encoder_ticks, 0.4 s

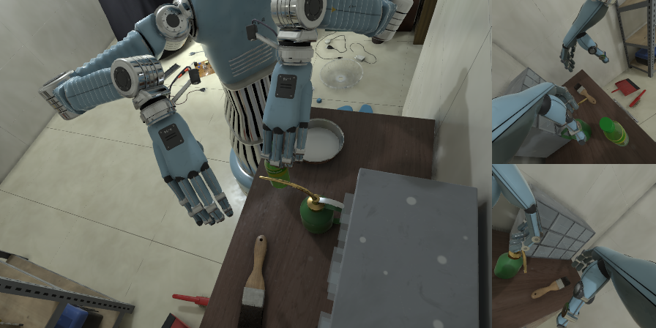R joints 53 88 -20 121 -112 75 -131, 554 -277 1044, 0 0 -100, 100 0 0, 108, tips 16 23 126, 25 155 127, 7 155 127, -11 156 122, -28 156 103. L joints 88 30 -39 98 67 -92 31, 531 -101 1038, -16 14 -98, -69 69 21, 62, tips 16 -50 128, 25 -128 127, 7 -128 127, -11 -129 123, -28 -132 106. Torso joints 307. Camera 879 -224 1540, -56 5 -83, 42 88 -23
2652,3052,1826,3426,776,2896,558,108,16,23,126,25,155,127,7,155,127,-11,156,122,-28,156,103,3046,2390,1609,3165,2805,998,2403,62,16,-50,128,25,-128,127,7,-128,127,-11,-129,123,-28,-132,106,307

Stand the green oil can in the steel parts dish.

2652,3052,1826,3425,777,2896,558,108,16,23,126,25,155,127,7,155,127,-11,156,122,-28,156,103,3020,2369,1636,3050,2818,1140,2187,62,16,-50,128,25,-127,127,7,-128,127,-11,-129,123,-28,-132,106,307
